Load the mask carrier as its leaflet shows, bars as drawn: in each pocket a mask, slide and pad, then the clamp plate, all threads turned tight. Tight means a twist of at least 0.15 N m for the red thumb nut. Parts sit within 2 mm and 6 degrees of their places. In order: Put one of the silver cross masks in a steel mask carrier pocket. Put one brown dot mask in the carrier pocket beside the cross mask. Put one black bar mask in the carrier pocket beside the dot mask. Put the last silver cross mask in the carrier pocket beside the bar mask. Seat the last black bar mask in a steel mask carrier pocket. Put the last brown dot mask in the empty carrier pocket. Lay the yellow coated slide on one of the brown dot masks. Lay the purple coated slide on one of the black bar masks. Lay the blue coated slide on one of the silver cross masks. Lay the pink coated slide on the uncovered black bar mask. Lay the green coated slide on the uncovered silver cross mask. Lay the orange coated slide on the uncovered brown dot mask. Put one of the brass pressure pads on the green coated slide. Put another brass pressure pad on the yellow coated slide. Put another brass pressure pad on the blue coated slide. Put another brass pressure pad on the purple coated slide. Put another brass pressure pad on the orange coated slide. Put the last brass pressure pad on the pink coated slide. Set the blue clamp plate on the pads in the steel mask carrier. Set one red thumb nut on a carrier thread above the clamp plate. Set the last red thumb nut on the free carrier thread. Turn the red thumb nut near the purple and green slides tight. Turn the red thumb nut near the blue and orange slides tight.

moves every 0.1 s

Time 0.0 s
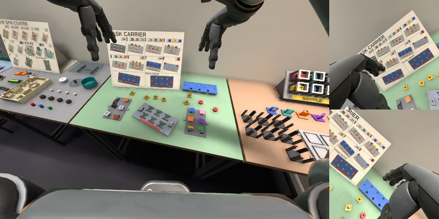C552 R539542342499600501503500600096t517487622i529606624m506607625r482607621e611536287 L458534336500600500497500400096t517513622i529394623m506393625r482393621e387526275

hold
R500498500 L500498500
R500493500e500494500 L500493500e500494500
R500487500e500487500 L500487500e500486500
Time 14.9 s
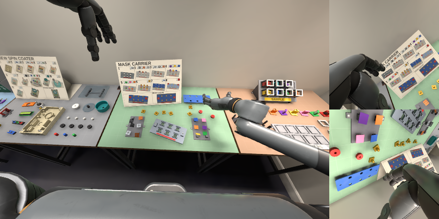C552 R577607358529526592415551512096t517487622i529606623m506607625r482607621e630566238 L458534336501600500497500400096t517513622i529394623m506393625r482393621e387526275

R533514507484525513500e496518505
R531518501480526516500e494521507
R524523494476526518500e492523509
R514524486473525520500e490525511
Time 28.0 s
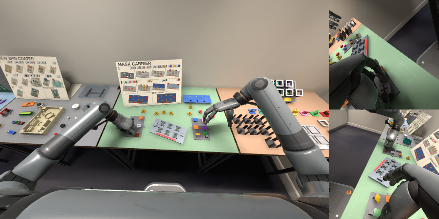C552 R570618323494593464403503523096t517487622i529606623m506607625r482607621e614594253 L449650325500600500402500519009t517472607i525437608m506456572r487459564e392596252

Lt501497499m500500497r500500497
Lm500500497r500500497
Lm500500497r500499498
hold
L500500500
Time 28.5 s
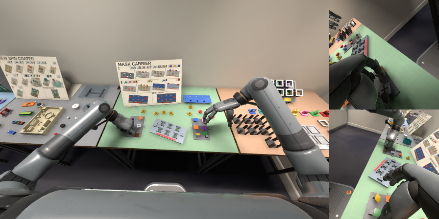C552 R570618323494593464403503523096t517487622i529606623m506607625r482607621e614594253 L449650325500600500402500519009t517472607i525437608m506456568r487459561e392596252

L502494500
L507488501
L520488502500501500500
L535492503
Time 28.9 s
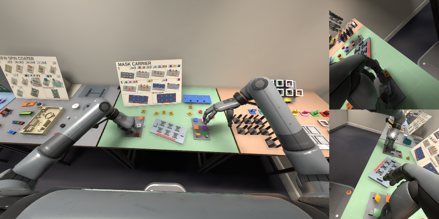C552 R570618323494593464403503523096t517487622i529606623m506607625r482607621e614594253 L453646325500600500402500520009t517472607i525437609m506456568r487459561e393596254

L546495505500502500500
L551498505500502500500
L552500505500502499500
L552500505500502499500
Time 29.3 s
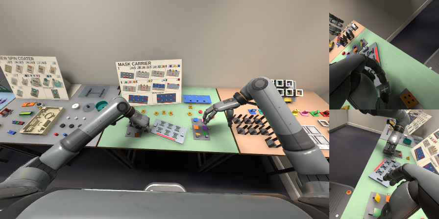C552 R570618323494593464403503523096t517487622i529606623m506607625r482607621e614594253 L474645327500600499403500522009t517472607i525437609m506456568r487459561e401601264

L552500504501502500500
L552500504501502500500
L552499504500502499500t501497499i500504498r500500499
L552499505500502499500
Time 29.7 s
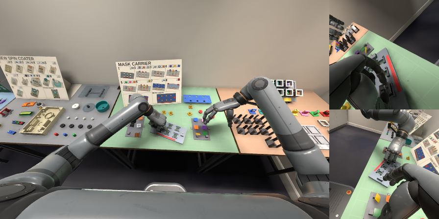C552 R570618323495593464403503523096t517487622i529606623m506607625r482607621e614594253 L497645329500600499403500526009t517472607i525437609m506456568r487459561e414605275

L551500505
L548500504501502500500
L541501503
L532502503500501499500
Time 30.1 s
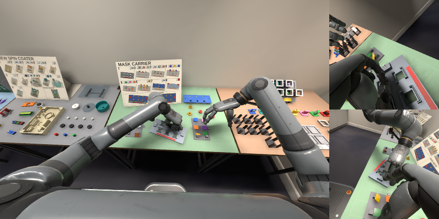C552 R570618323495593464403503523096t517487622i529606623m506607625r482607621e614594253 L516645331500600499404500528009t517472607i525437608m506456568r487459560e429605284

L520505502
L509507500
L502505500
hold
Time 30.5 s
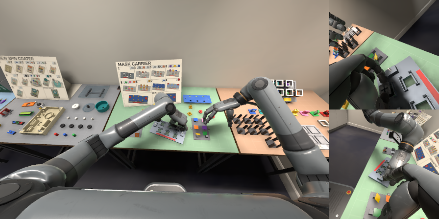C552 R570618323494593464403503523096t517487622i529606623m506607625r482607621e614594253 L524648332500600499404501529009t517472607i525437608m506456568r487459560e434605286

L500500500
hold
hold
L499501500501497500500
L498501499501495500500
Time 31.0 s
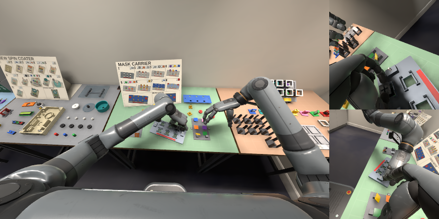C552 R570618323494593464403503523096t517487622i529606623m506607625r482607621e614594253 L524648332501600499404501528009t517472607i525437608m506456568r487459560e433606285

L497501499500495500500
L498501500500496500500
L499503500
L500505500
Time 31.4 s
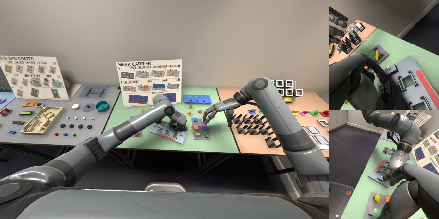C552 R570618323494593464403503523096t517487622i529606623m506607625r482607621e614594253 L523649332500600500402500521009t517472607i525437608m506456568r487459560e432607284

L500505500
L500503500
L499502500
L499502500
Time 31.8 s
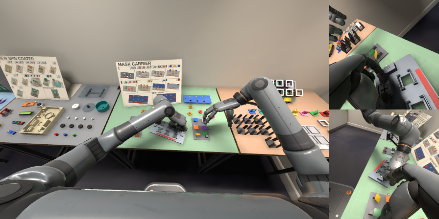C552 R570618323494593464403503523096t517487622i529606623m506607625r482607621e614594253 L523650332501600500402501521009t518472607i525437608m506456568r487459560e432607283

hold
L500501499
hold
hold
Lt500498500i500502500
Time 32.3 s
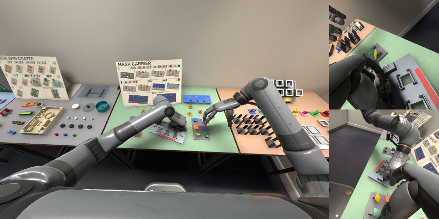C552 R570618323494593464403503523096t517487622i529606623m506607625r482607621e614594253 L523651332500600500402500521009t517472607i525437608m506456568r487459560e432607283

L500499500t501500500i500501500
Lt500501500i500499500
Lt500502500i500498500
Lt500503500i500497500
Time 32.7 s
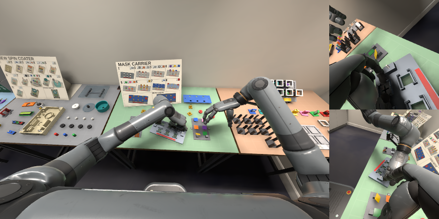C552 R570618323494593464403503523096t517487622i529606623m506607625r482607621e614594253 L523651332500600500402500521011t518473608i526436608m506456568r487459560e433607283

Li500497500
Li500497500
hold
L500499500i500499500
L499492500500499500500m500500501r500500501
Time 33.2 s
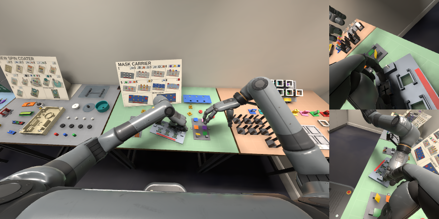C552 R570618323494593464403503523096t517487622i529606623m506607625r482607621e614594253 L523650332500600500402500521014t518475608i526433608m506456568r487459560e432607283

L496485501500498500500m500500504r500501504e498501499
L483484505500495500500m500500505r500501505
L469486510500491500500i500499501m500500505r500501505
L458491514500489500500
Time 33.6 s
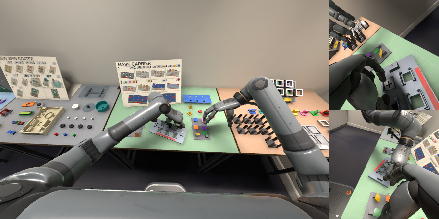C552 R570618323494593464403503523096t517487622i529606623m506607625r482607621e614594253 L518645333500600500401500516014t518475608i526433608m506456572r487460564e427607281

L452497516499489500500m500500502
L450500517499489500500r500500501
L450500517500488501500
L450500517500488501500
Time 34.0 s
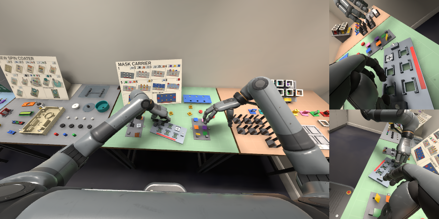C552 R570618323494593464403503523096t517487622i529606623m506607625r482607621e614594253 L495643341500600500400500496015t518475608i526432609m506456574r487460567e415605275

L450500517500489500500
L451500517500489500500
L454501516500489501500
L460502514500490501500
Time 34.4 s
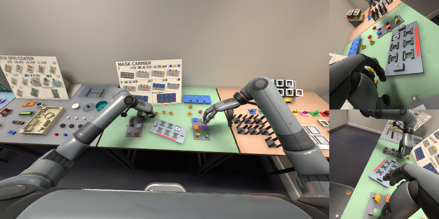C552 R570618323494593464403503523096t517487622i529606623m506607625r482607621e614594253 L476643348500600500402500481015t518475608i526432609m506456574r487460567e407603270

L468503511500492500500
L480505507500495500500
L490508503500497501500
L496506501
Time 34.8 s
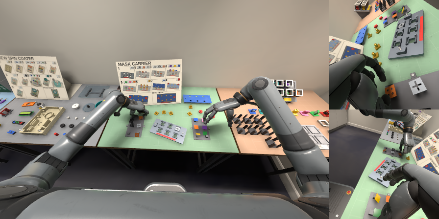C552 R570618323494593464403503523096t517487622i529606623m506607625r482607621e614594253 L464645352500600499405500470015t518475608i526432609m506456574r487460567e404602267

L500502500500500500500
hold
hold
L500503499
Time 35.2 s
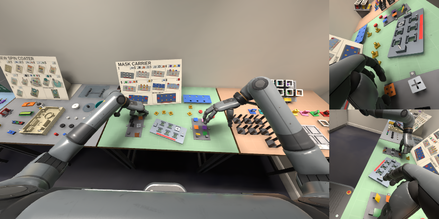C552 R570618323494593464403503523096t517487622i529606623m506607625r482607621e614594253 L463646352500600499405500470015t518475608i526432609m506456574r487460567e404602267

L500506498
L500508499501500499500
L500507500t500497500i500503500
L500505499500500500500t500495500i500505500
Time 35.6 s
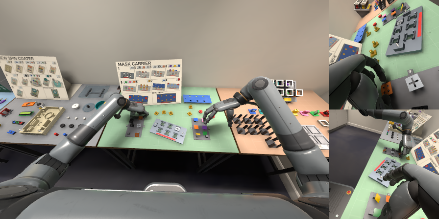C552 R570618323494593464403503523096t517487622i529606623m506607625r482607621e614594253 L463649352501600500405501470014t518475608i526432609m506456574r487460567e404603266

L500503499i500505500
L500502500i500506500
Lt500503500i500501500
Lt500500499i500503498r500500499
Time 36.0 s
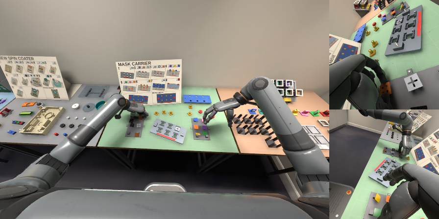C552 R570618323494593464403503523096t517487622i529606623m506607625r482607621e614594254 L464650352501600500405501470010t517473608i525437610m506456574r487460567e404603266

Lt500498498m500500497r500500497
hold
Lt501496499i500503499m500500497r500500497
Lm500500497r500500497
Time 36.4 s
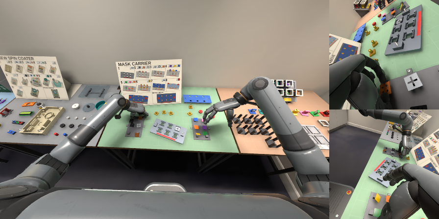C552 R570618323494593464403503523096t517487622i529606623m506607625r482607621e614594254 L464650352501600500405501470009t517472607i525437608m506456571r487460563e404603266

Lm500500497
Lr500499498
hold
L500499500
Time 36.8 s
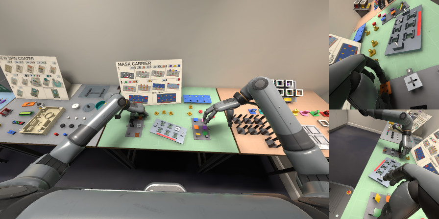C552 R570618323494593464403503523096t517487622i529606623m506607625r482607621e614594253 L464650352501600500405501470009t517472607i525437609m506456569r487459561e404603266

L501493500500501500500
L505486499500503500500
L517481495500506500500
L531481490500509500500
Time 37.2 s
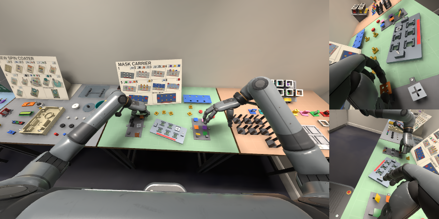C552 R570618323494593464403503523096t517487622i529606623m506607625r482607621e614594253 L467645351500600500403500475009t518472607i525437609m506456569r487459561e405602268

L543489486500511500500
L549496485500513500500e520507513
L552499484500513500500
L551500484500513500500
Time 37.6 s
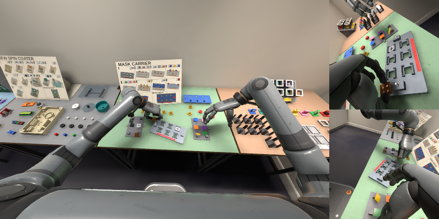C552 R570618323494593464403503523096t517487622i529606623m506607625r482607621e614594253 L487642344500600500400500493009t518472607i525437609m506456569r487459561e412604274

L550501484500513499500
L548502485500512499500
L540506487500510500500
L530511491500508500500
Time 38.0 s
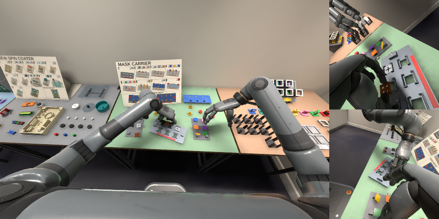C552 R570618323494593464403503523096t517487622i529606623m506607625r482607621e614594253 L507643338500600500401500511009t518472607i525437609m506456569r487459561e422605281

L517513495500505500500
L506513497500503500500
L500508499
hold
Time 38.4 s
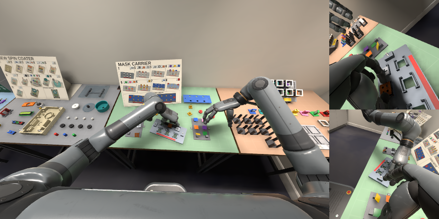C552 R570618323494593464403503523096t517487622i529606623m506607625r482607621e614594253 L512648336500600500401500517009t518472607i525437609m506456569r487459561e426606282

hold
hold
L500500500500499499500
L500501501500498499500
L500503501
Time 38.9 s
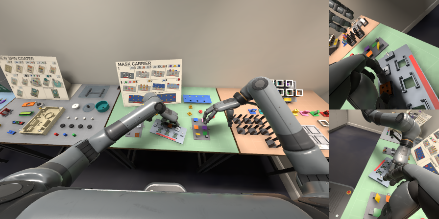C552 R570618323494593464403503523096t517487622i529606623m506607625r482607621e614594253 L512648337501600500401501515009t518472607i525437609m506456569r487459561e426606281

L500504500
L500504500
L500503500
L500502500
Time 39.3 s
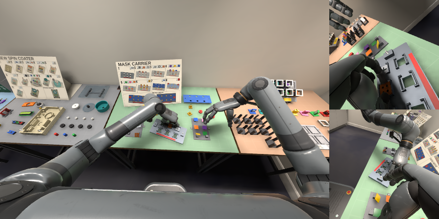C552 R570618323494593464403503523096t517487622i529606623m506607625r482607621e614594253 L512650337501600500401501515009t518472607i525437609m506456569r487459561e426607281

L500502500
hold
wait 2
L500499500t500498499i500502499
Lt500500499i500501500
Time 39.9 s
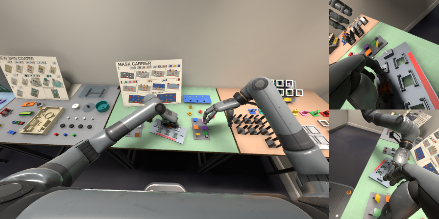C552 R570618323494593464403503523096t517487622i529606623m506607625r482607621e614594253 L512651337501600500401501515009t518472608i525437609m506456569r487459561e426607281

Lt500501500i500499500
Lt500502500i500498500
Lt500503501i500497500
Lt500503500i500496500m500500501r500500501
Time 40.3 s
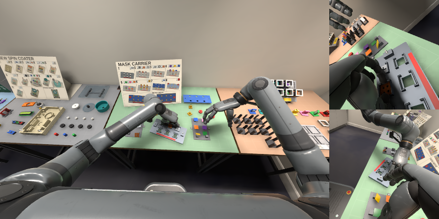C552 R570618323494593464403503523096t517487622i529606623m506607625r482607621e614594253 L512650337501600500401501515011t517474608i526435609m506456569r487459561e426607281

Lm500500503r500501503
Li500498500m500500505r500501504
L500498500i500499500r500501504
L499492500500499500500m500500503r500500503
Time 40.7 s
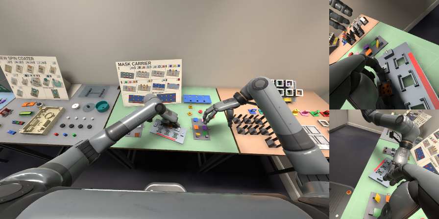C552 R570618323494593464403503523096t517487622i529606623m506607625r482607621e614594253 L512650337501600500401501515015t517476607i526432609m506457573r487460565e426607281

L496485500500498500500
L482483503500497500500
L466486506500495500500
L454492508500493500500
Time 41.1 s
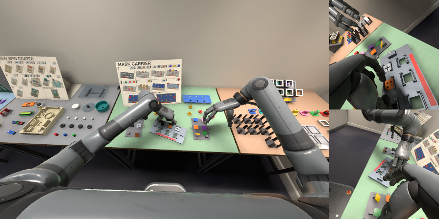C552 R570618323494593464403503523096t517487622i529606623m506607625r482607621e614594253 L506644338501600500401501511015t517476607i526432609m506457574r487460566e420605279

L448497509500493500500
L447500509500493500500
L447500509499493501500
L447500509499493501500
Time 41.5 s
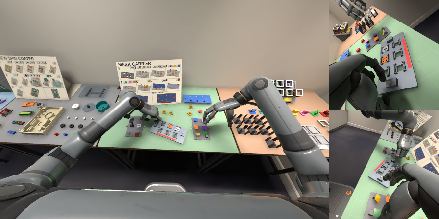C552 R570618323494593464403503523096t517487622i529606623m506607625r482607621e614594253 L481643342501600500400501499015t517476607i526432609m506457574r487460566e408603272

L447500509500493500500e481494484
L448501509500493500500e484494485
L450502508500494501500
L457505507500494501500
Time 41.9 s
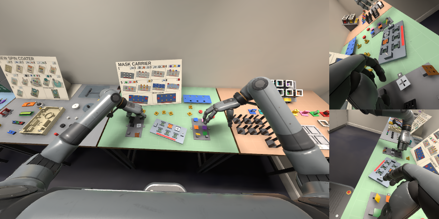C552 R570618323494593464403503523096t517487622i529606623m506607625r482607621e614594253 L458643346501600500401501489015t517476607i526432609m506457574r487460566e400600265

L467509506500495500500
L481511504500497500500
L492512502
L498508500500499501500
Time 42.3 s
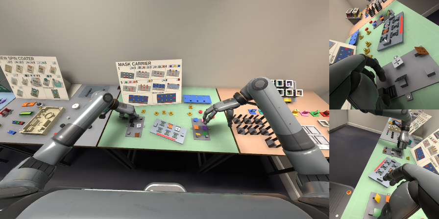C552 R570618323494593464403503523096t517487622i529606623m506607625r482607621e614594253 L449648348501600500401501484015t517476607i526432609m506457574r487460566e398599263

hold
hold
hold
L500503500500501500500
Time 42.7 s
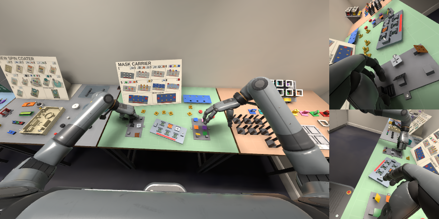C552 R570618323494593464403503523096t517487622i529606623m506607625r482607621e614594253 L449649348500600500401500483015t517476607i526432609m506457574r487460566e398599263

L501506500
L501507500499501499500
L500507500t500497500i500503500
L500506500500500500500t500495500i500505500
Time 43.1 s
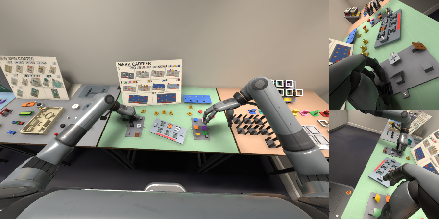C552 R570618323494593464403503523096t517487622i529606623m506607625r482607621e614594253 L449652348501600499401501484013t517475607i526434609m506457574r487460566e399600263

L500504499
Li500505500
Lt500498500i500505500
Lt500503500i500505500
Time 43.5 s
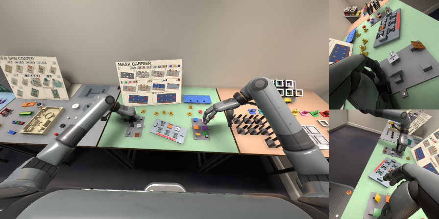C552 R570618323494593464403503523096t517487622i529606623m506607625r482607621e614594253 L449652348501600500401501484006t517471608i525440609m506457574r487460566e399600263

Li500505500
Li500505500
Li500504500
Li500504500
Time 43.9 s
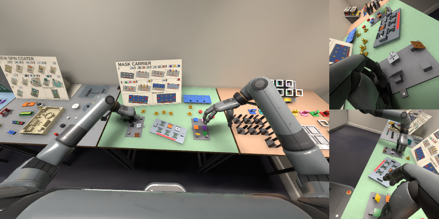C552 R570618323494593464403503523096t517487622i529606623m506607625r482607621e614594253 L449652348501600500401501484007t517474608i525446608m506457574r487460566e399600263

Li500504500
Lt500498500i500501500
Lt501495499i500502499m500500498r500500498
Lt501492498i500504498m500500497r500500497
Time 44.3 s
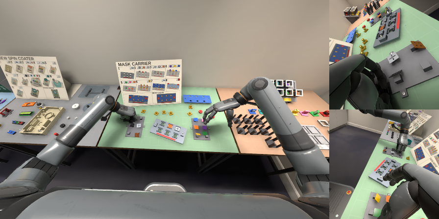C552 R570618323494593464403503523096t517487622i529606623m506607625r482607621e614594253 L449652348501600500401501484002t518471607i524449608m506457573r487460565e399600263

L500498500
L500497500t500495498m500500498r500500498
L500495500t499500500i500497500r500500499
L500494500t499505501i501487502m500500502r500500502
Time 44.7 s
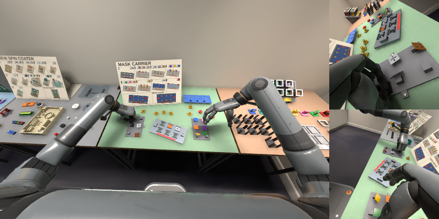C552 R570618323494593464403503523096t517487622i529606623m506607625r482607621e614594253 L449651348501600500401501484000t518467606i524450606m506456571r487460563e399600263

L500494500t499509503i502481502m500500504r500500504
L500494500
L500495500t500505501i501491501
L500497500
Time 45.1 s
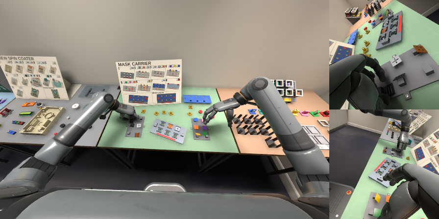C552 R570618323494593464403503523096t517487622i529606623m506607625r482607621e614594253 L449649348501600500401501484014t517475608i526433609m506457575r487460567e398599263

hold
hold
hold
L501503501500497500500
L502506501500495500500
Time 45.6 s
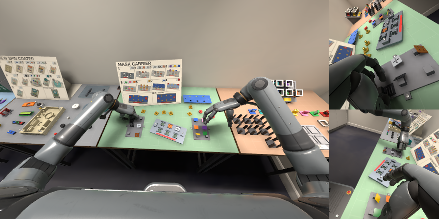C552 R570618323494593464403503523096t517487622i529606623m506607625r482607621e614594253 L449649348501600500402501482015t517475608i526432609m506457575r487460567e399599263

L501508500500496500500
L501508499501498500500
L500507499
L500504500
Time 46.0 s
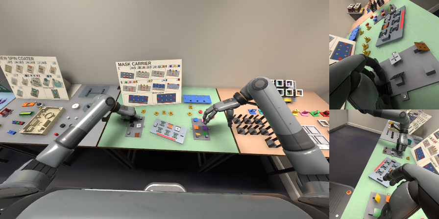C552 R570618323494593464403503523096t517487622i529606623m506607625r482607621e614594253 L449652348501600500402501478015t517475608i526432609m506457575r487460567e399601261

hold
hold
Lt500497500i500502500
L500501500t500495500i499505500
Lt500499500
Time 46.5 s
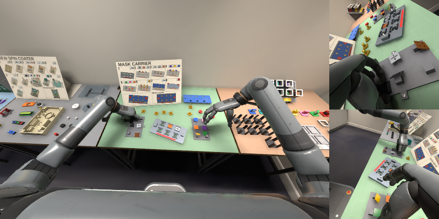C552 R570618323494593464403503523096t517487622i529606623m506607625r482607621e614594253 L449653348501600500402501479012t517474608i526435609m506457575r487460567e399601262

Li499505500
Lt500501499i499505500
hold
Li500504501
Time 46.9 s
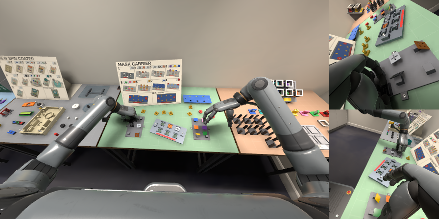C552 R570618323494593464403503523096t517487622i529606623m506607625r482607621e614594253 L449653348501600500402501479011t517476608i525440609m506456575r487460567e399601262

Lt501498500i500501500
Lt501495499i500502499m500500499r500500499
Lt501493498i500504497m500500497r500500497
Lt501493497i500505497
